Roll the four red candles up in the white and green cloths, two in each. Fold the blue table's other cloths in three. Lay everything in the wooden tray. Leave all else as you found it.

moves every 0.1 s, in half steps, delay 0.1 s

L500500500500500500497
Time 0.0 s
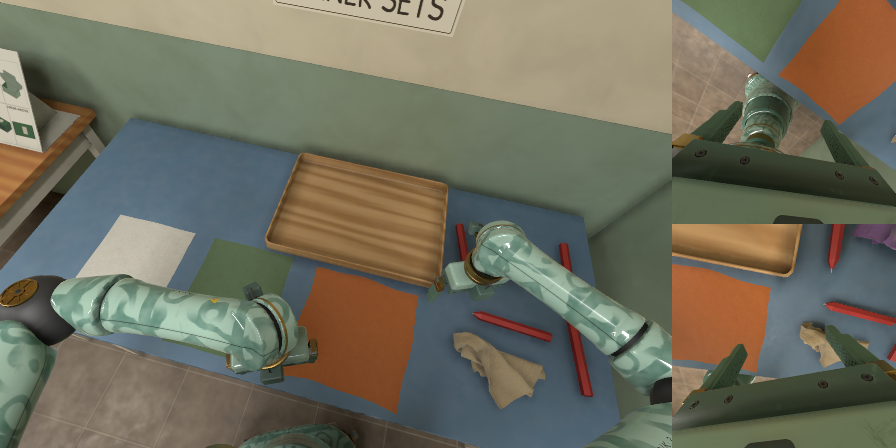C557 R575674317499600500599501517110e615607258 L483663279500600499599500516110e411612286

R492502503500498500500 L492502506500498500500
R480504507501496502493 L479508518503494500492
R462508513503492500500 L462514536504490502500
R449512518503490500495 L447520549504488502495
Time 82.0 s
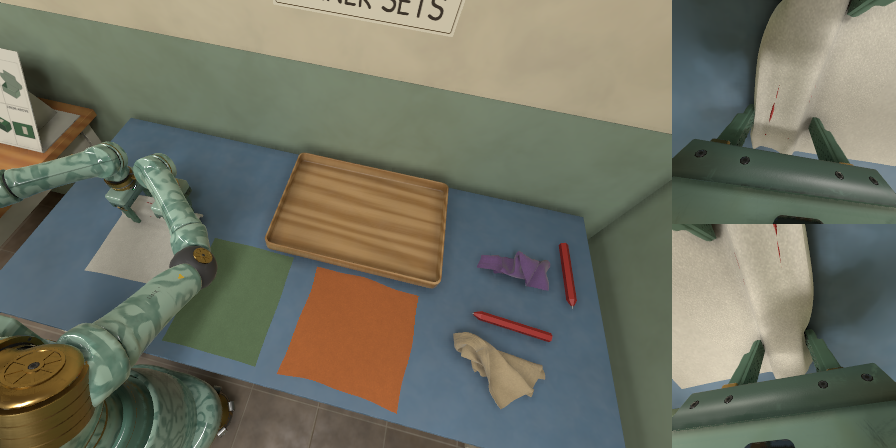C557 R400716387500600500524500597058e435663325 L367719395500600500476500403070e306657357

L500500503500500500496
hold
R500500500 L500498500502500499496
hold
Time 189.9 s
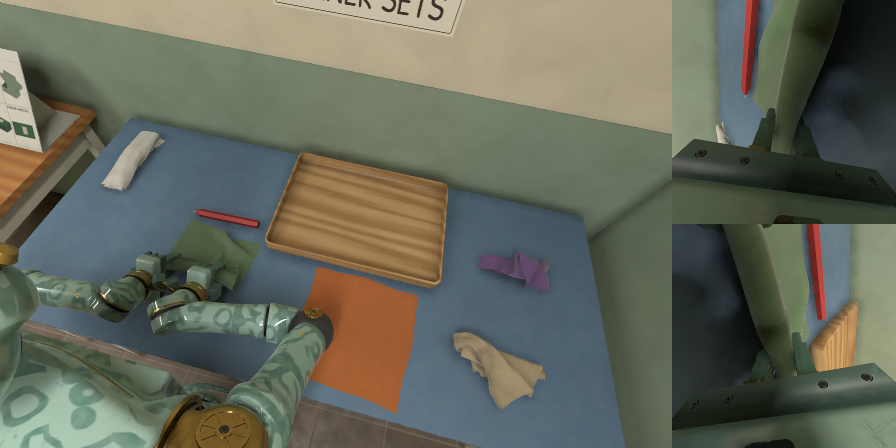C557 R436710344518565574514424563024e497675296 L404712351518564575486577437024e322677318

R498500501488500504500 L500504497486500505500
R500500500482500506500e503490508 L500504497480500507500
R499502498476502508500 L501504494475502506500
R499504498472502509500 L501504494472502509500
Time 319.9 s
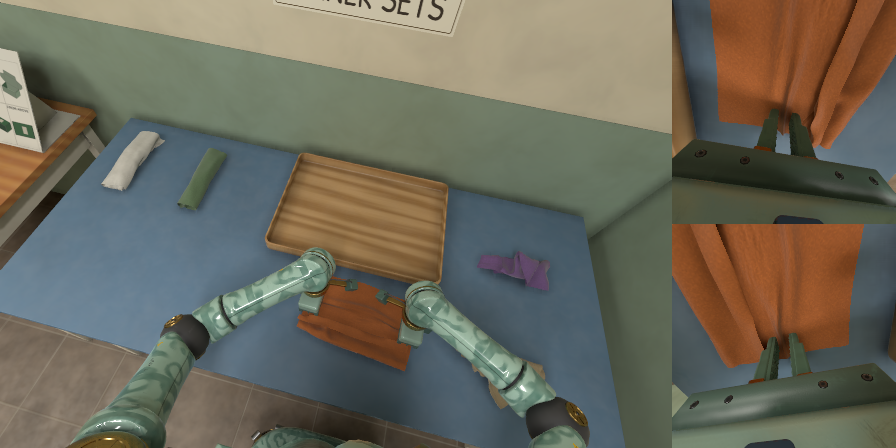C557 R555717308500600500528500596012e605664256 L498719325501600500473500404011e435676293

R502506499500500500497
L498504501
R500506500500500500497 L498504501500500500497
L500504500500500500497
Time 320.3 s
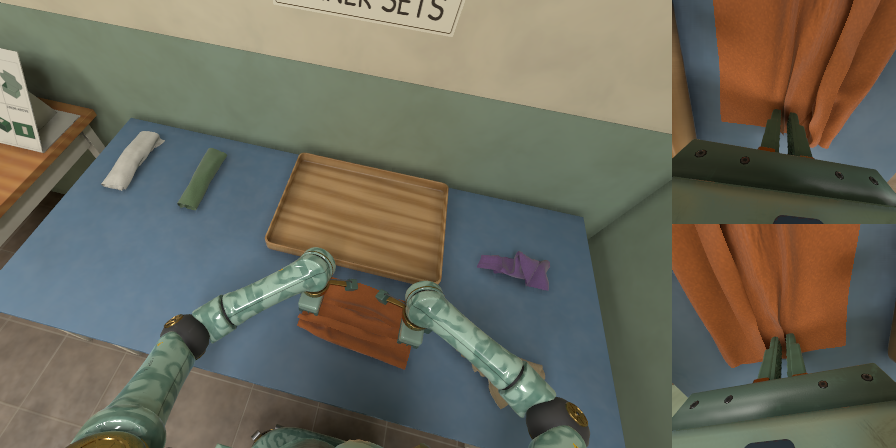C557 R555717308500600500528500596002e605664256 L498719325501600500473500404006e435676293

R500506500500500500497 L500504500500500500495
L500506500
hold
R502506499500502500506
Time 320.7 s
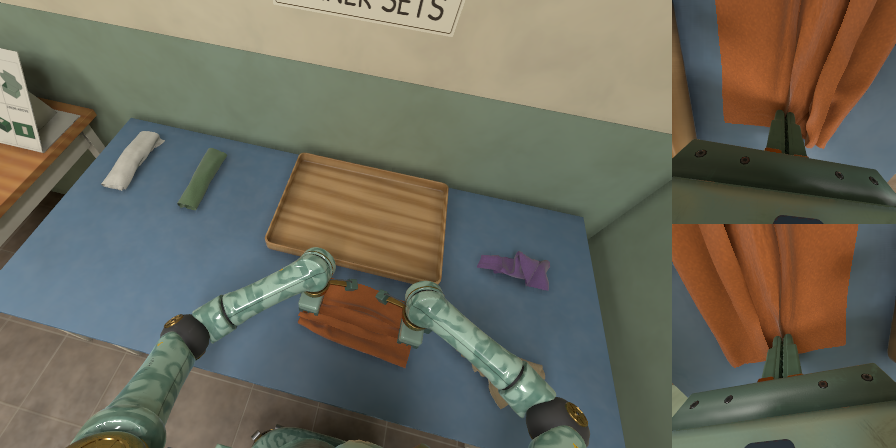C557 R555717308500600501527499596002e605664256 L498719325501600500473500404002e435676293

hold
hold
L500504500
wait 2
R500494500 L499492498501502502500
R500478500497498500500 L499478498
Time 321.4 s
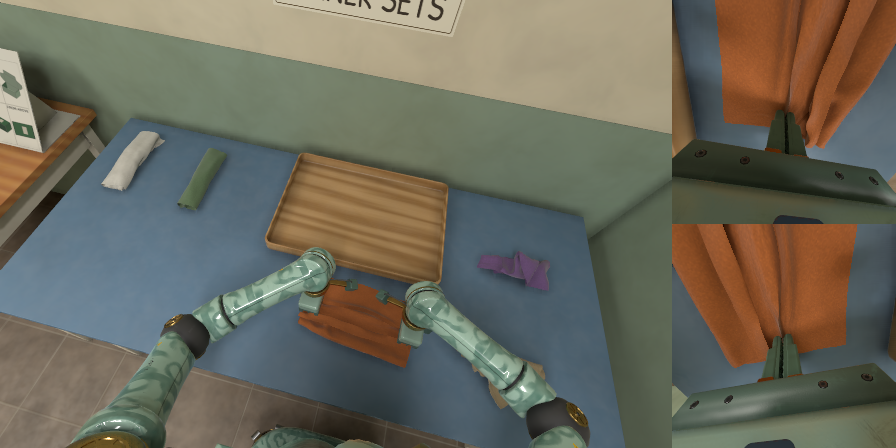C557 R555717308500600501528499596002e605664256 L498719325500600500473500404002e435676293

R498458501 L500458500
R498444501 L499446498
R498438501 L499440498
R500438503 L499440498
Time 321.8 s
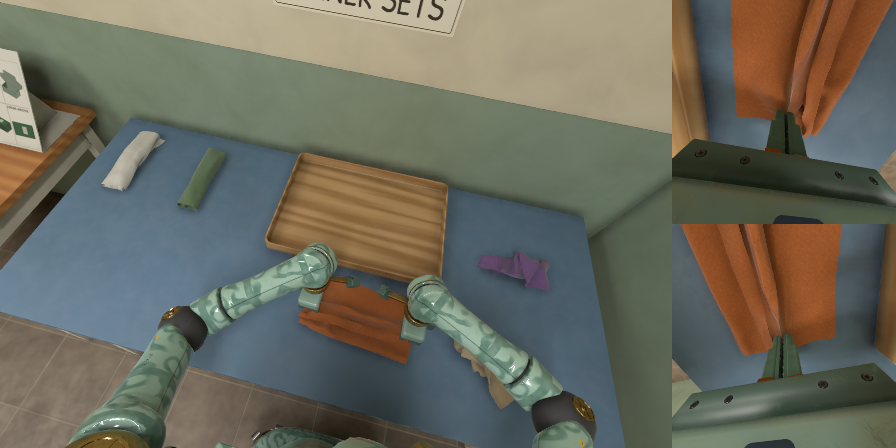C557 R555708308500600500527500596002e607657259 L498710325500600501472501404002e433670298

R500440503 L502440499
R500440503 L500440500498502501500e499458528
R500440503 L500438500
R501440504 L502440499
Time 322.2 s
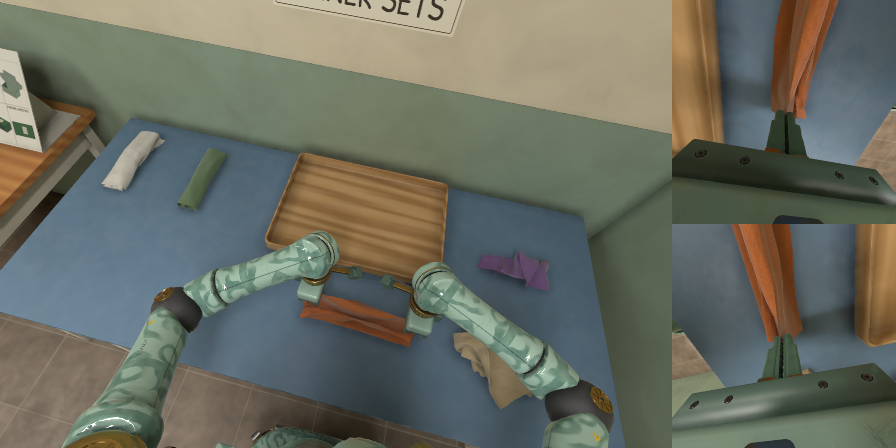C557 R555695309500600499527500596002e609648263 L498697325500600500472500404002e432660305

R501440504 L500440500500498500500e491434532
R501440504500498500500 L500440500
R500440507 L501440504
R503442510500496500500 L502442506500498500500
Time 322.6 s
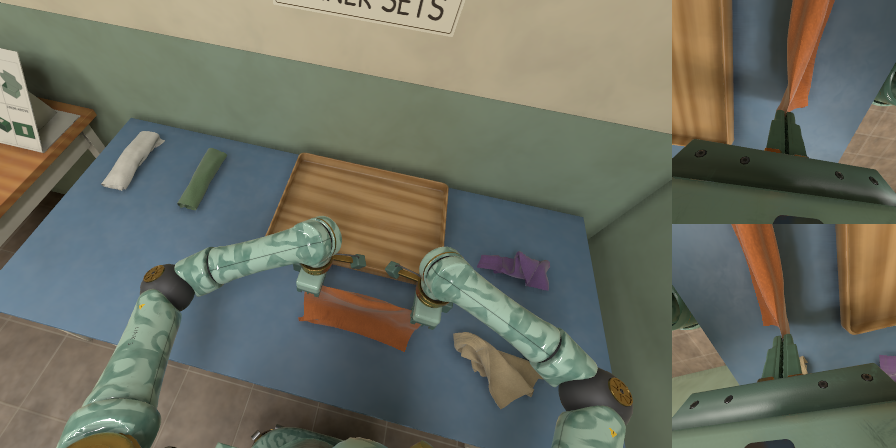C557 R555682310500600499527500596002e610639266 L498684326500600501472500404002e431647310

R502442513e497464512 L502442509500496500500
R503442515500498500500e494464512 L503442510
R503442518500498500500e494460512 L504442512500498500500
R503442518500496500500e492458513 L504442512500496500500e504438512
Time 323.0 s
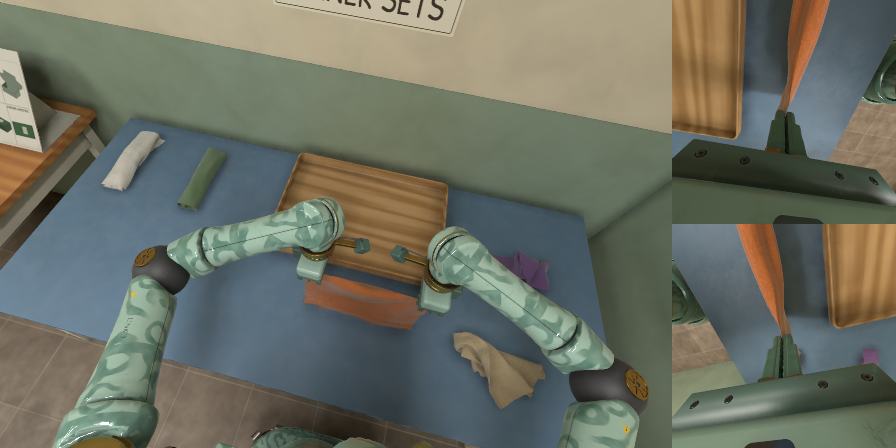C557 R556669313500600499525501597002e609630268 L499672328500600500474500403002e432636313

R504442519e491460512 L503442515
R504444519500498500500 L502442516
R503454518 L504454512500498500500
R502468513502498499500 L503468508
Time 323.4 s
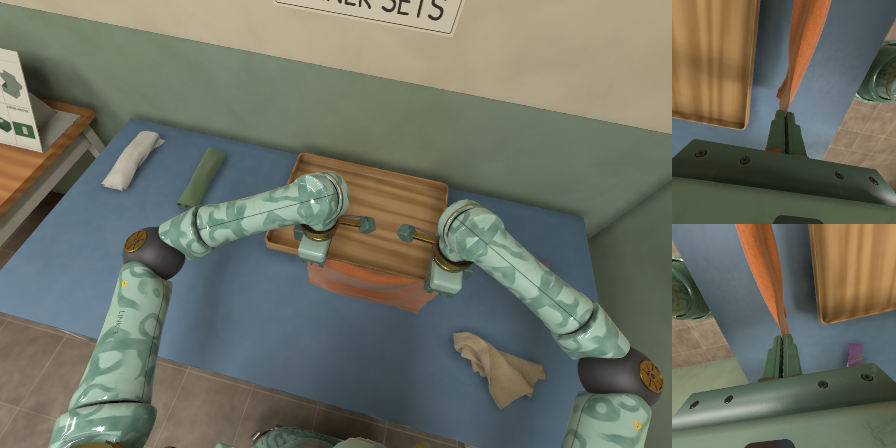C557 R557658317500600499523501597002e607622271 L500660332500600500476500403002e433625315

R502482506 L501482504
hold
hold
hold
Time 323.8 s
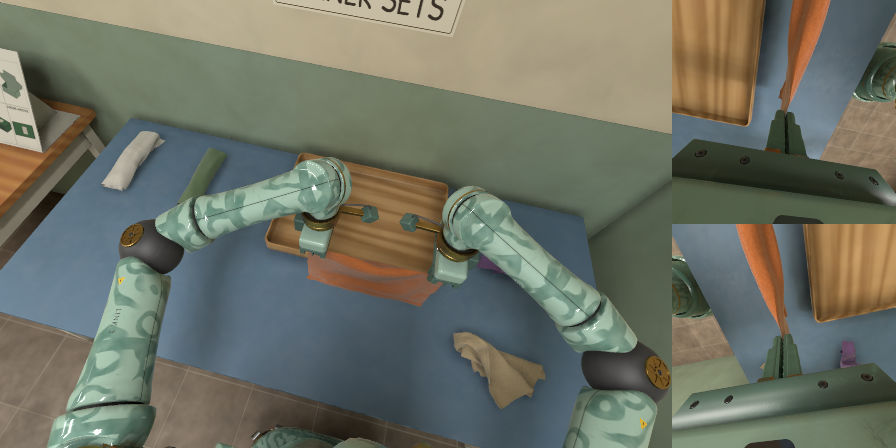C557 R557654319500600500522500597002e606620271 L500656333500600500477500403002e433623315

hold
hold
hold
hold
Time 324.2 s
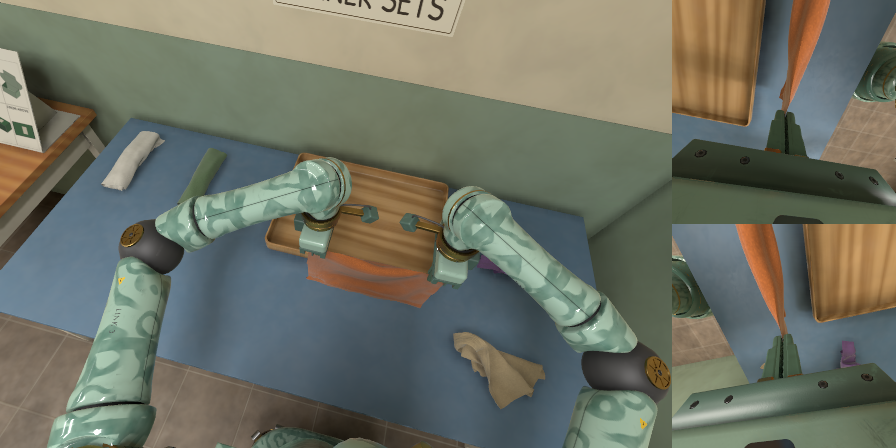C557 R557654319500600500522500597002e606620271 L500657333500600500477500403002e433623315

hold
hold
hold
hold
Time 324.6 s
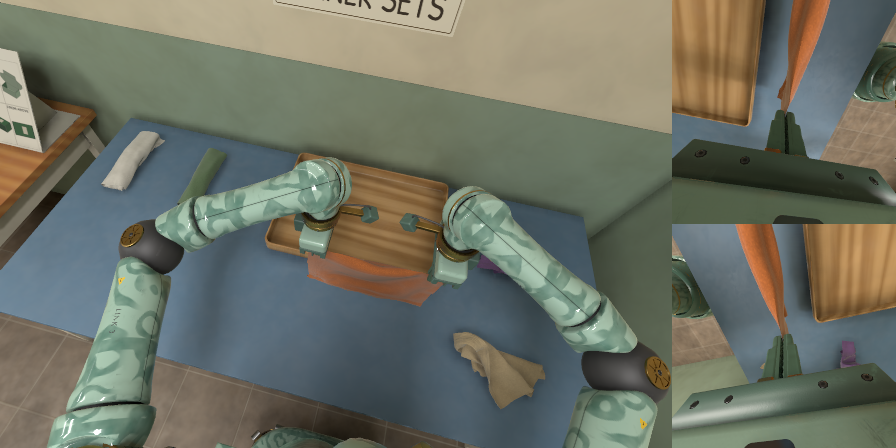C557 R557655319500600500522500597002e606620271 L500657333500600500477500403002e433623315

hold
hold
hold
hold
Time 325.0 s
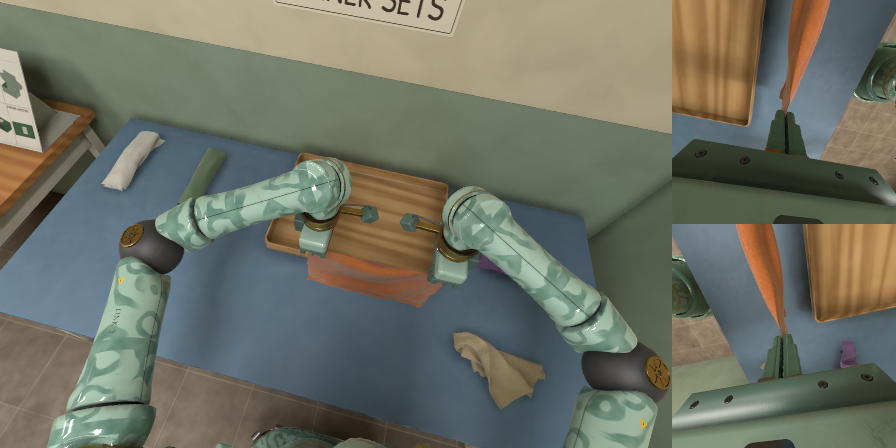C557 R557655319500600500522500597002e606620271 L500657333500600500477500403002e433623315

hold
hold
hold
hold
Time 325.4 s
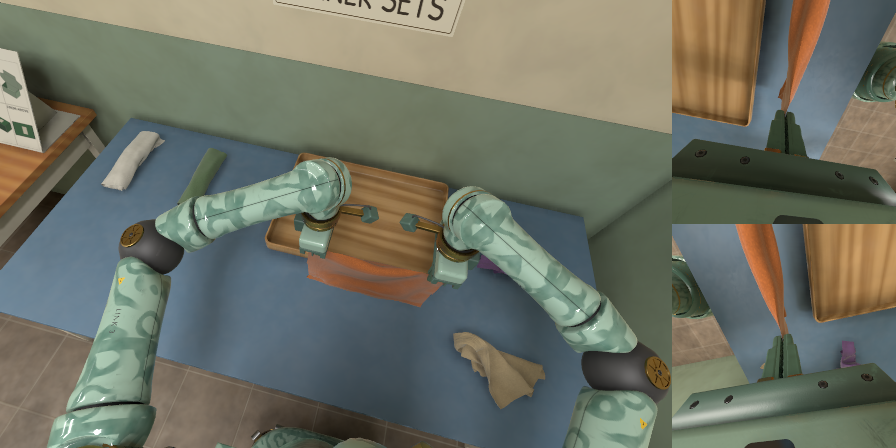C557 R557655319500600500522500597002e606620271 L500657333500600500477500403002e433623315

hold
hold
B502499500
B506496500
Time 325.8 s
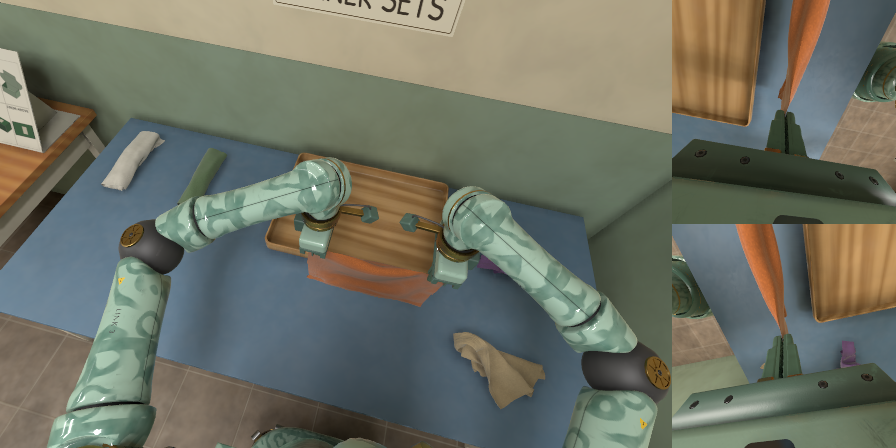C557 R557655319500600500522500597002e606620271 L500657333500600500477500403002e433623315

B510493500
R501500502498500501500 B514491501
B517490501
L500500500 B519489501
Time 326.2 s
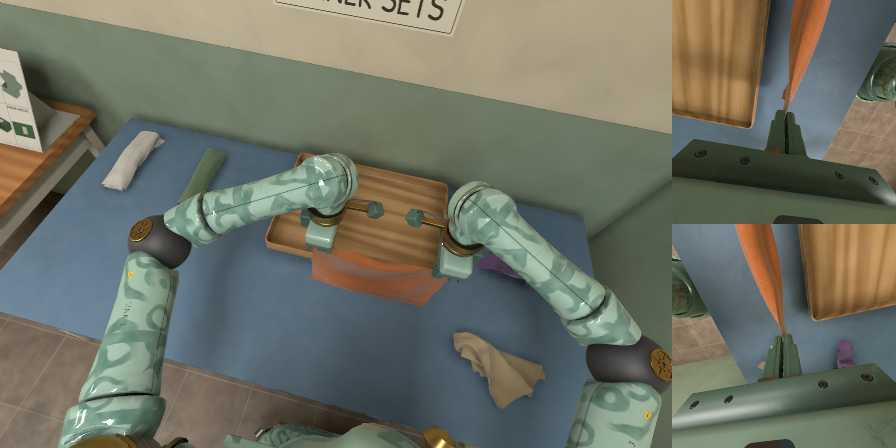C557 R561654323500600499522501598002e611620276 L504657337500600500477500403002e438623320

B520487501
B521487501
B520488500
B518489500
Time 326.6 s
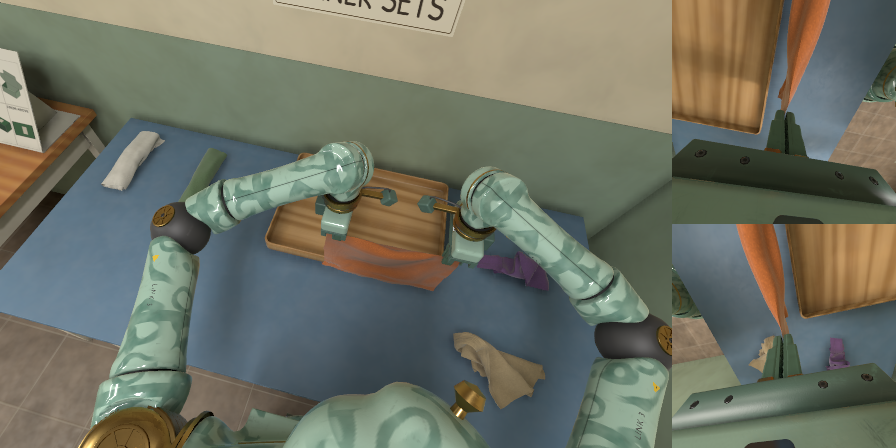C557 R568654330500600499522501598002e618620284 L511657344500600500477500403002e445623327

B516490501
B513492501
B508495500
B504498500
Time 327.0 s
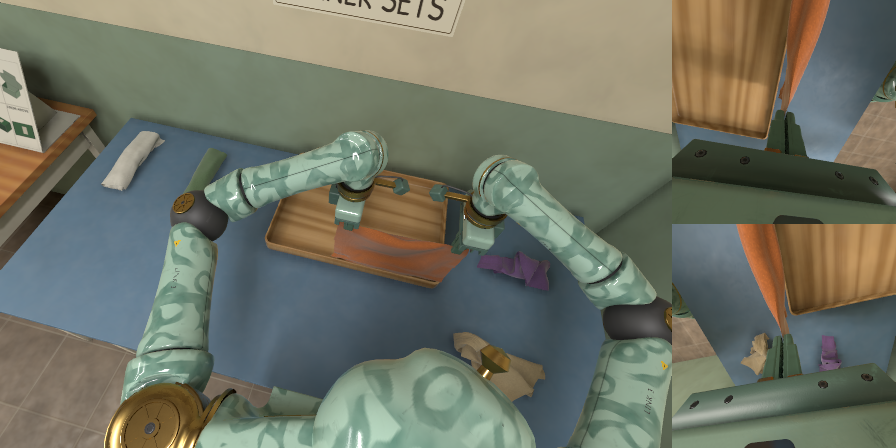C557 R573655336500600499522501598002e623620289 L516657349499600500477500403002e450623332

hold
hold
hold
R502500499
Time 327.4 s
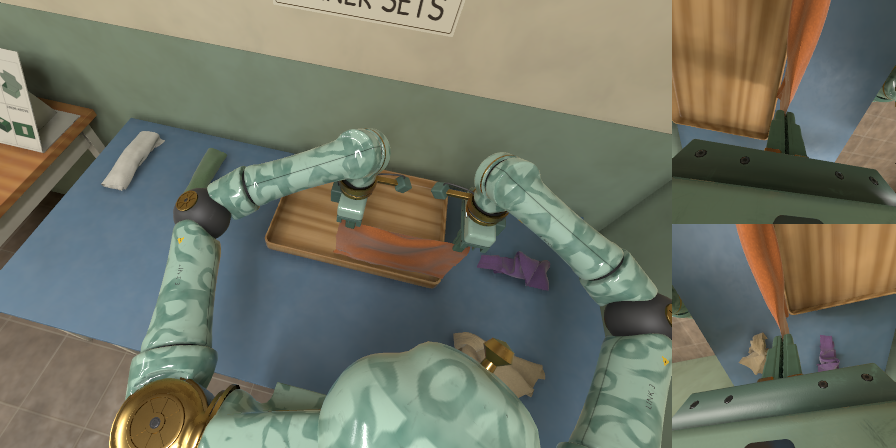C557 R573654336500600499522501598002e623620289 L516657350500600500477500403002e450623332

hold
hold
hold
hold
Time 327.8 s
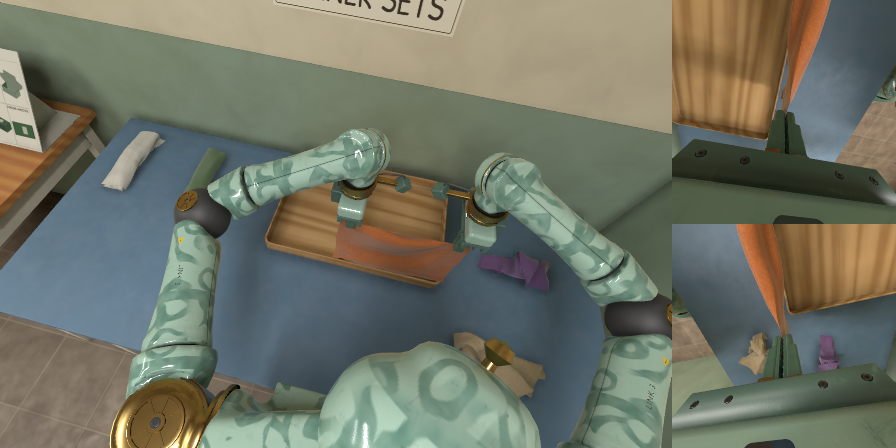C557 R574654336500600499522501598002e623620289 L516657350500600500477500403002e450623332

hold
hold
hold
hold
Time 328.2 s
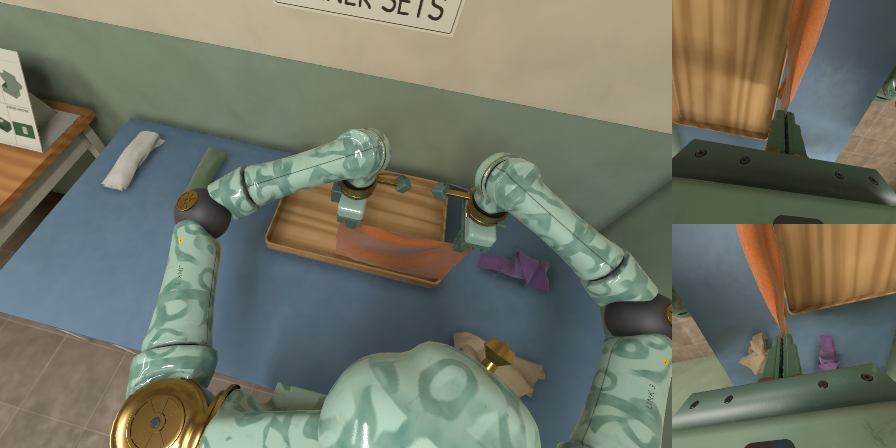C557 R574655336500600499522501598002e623620289 L516657350500600500477500403002e450623332

hold
hold
R501500512 L501498512
R502500526 L502500526
